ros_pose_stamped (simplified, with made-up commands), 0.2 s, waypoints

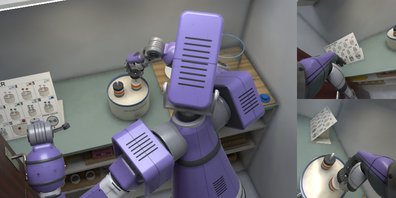R 536 -127 232, 0 1 -100, 94 35 1, 43, tips 15 18 124, 24 75 126, 6 76 125, -10 43 56. L 392 376 312, 0 0 -100, -100 0 0, 96, tips 15 12 123, 21 -106 124, 4 -106 125, -13 -107 122. Base. Camera -337 417 1307, 51 -36 -78, -61 -80 -3
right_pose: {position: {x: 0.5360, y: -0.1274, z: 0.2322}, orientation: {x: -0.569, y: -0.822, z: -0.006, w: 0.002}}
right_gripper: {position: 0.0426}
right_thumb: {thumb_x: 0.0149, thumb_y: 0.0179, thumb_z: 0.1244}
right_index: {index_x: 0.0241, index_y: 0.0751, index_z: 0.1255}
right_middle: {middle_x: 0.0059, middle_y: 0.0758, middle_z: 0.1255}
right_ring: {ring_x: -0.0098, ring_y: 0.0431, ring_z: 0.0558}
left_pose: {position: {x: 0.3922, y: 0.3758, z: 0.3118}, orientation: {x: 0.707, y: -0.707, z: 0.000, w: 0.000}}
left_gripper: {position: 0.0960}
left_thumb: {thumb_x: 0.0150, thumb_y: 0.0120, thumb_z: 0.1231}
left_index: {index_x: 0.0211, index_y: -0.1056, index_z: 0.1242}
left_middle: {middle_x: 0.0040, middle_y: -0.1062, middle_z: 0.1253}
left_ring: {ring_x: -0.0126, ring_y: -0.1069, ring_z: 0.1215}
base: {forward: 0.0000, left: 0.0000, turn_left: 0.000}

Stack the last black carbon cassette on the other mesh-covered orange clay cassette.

right_pose: {position: {x: 0.5359, y: -0.1275, z: 0.2026}, orientation: {x: -0.570, y: -0.822, z: 0.002, w: -0.003}}
right_gripper: {position: 0.0268}
right_thumb: {thumb_x: 0.0162, thumb_y: 0.0350, thumb_z: 0.1212}
right_index: {index_x: 0.0228, index_y: 0.0659, index_z: 0.1236}
right_middle: {middle_x: 0.0059, middle_y: 0.0667, middle_z: 0.1233}
left_pose: {position: {x: 0.3922, y: 0.3760, z: 0.3116}, orientation: {x: 0.707, y: -0.707, z: 0.000, w: 0.000}}
base: {forward: -0.0001, left: 0.0002, turn_left: 0.000}
